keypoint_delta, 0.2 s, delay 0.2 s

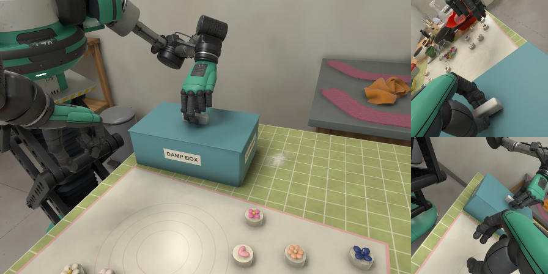R -250 297 417, 0 100 0, 39 0 92, 32, tips 15 23 124, 24 70 125, 6 70 125, -10 40 66, -21 39 59. L -44 331 625, 0 100 -2, 36 2 93, 15, tips 15 -31 124, 24 -61 125, 6 -61 125, -10 -42 56, -22 -41 51. Base. Camera 458, -3 53 84, 100 5 0

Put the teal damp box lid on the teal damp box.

R500500500t500500501m500500500r500500500l500500500 L504458510511500527490499474t500516500i500483500m500483500r500501506l500502505 B500500500
